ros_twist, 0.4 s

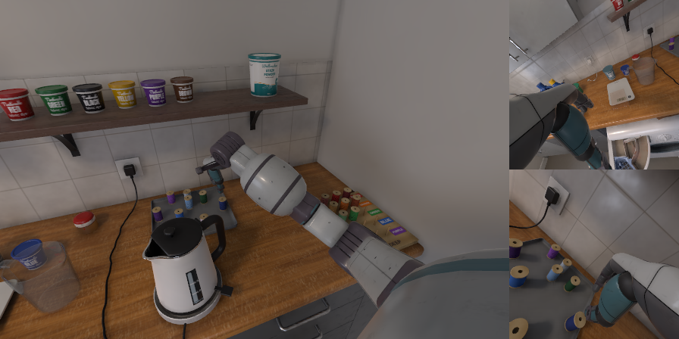R 787 -421 103, 7 -12 -99, 98 -16 9, 19, tips 22 31 153, 23 86 155, 9 54 93. L 447 455 327, 0 0 -100, -100 0 0, 119, tips 21 14 152, 30 -130 154, 6 -130 154. Base. Head -39 32. Camera 119 -57 631, 66 -54 -52, -64 -77 0

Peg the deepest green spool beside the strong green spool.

right_twist: {linear: {x: 0.104, y: 0.086, z: -0.037}, angular: {x: -0.03, y: -0.01, z: 0.12}}
right_gripper: {position: 0.018}
right_thumb: {thumb_x: 0.000, thumb_y: 0.000, thumb_z: 0.000}
right_index: {index_x: 0.000, index_y: 0.000, index_z: 0.000}
right_middle: {middle_x: 0.000, middle_y: 0.000, middle_z: 0.000}
left_twist: {linear: {x: 0.000, y: 0.000, z: 0.000}, angular: {x: 0.00, y: 0.00, z: 0.00}}
left_gripper: {position: 0.119}
left_thumb: {thumb_x: 0.000, thumb_y: 0.000, thumb_z: 0.000}
left_index: {index_x: 0.000, index_y: 0.000, index_z: 0.000}
left_middle: {middle_x: 0.000, middle_y: 0.000, middle_z: 0.000}
cmd_vel: {linear: {x: 0.000, y: 0.000}, angular: {z: 0.000}}
head: {pan: 0.00, tilt: 0.00}
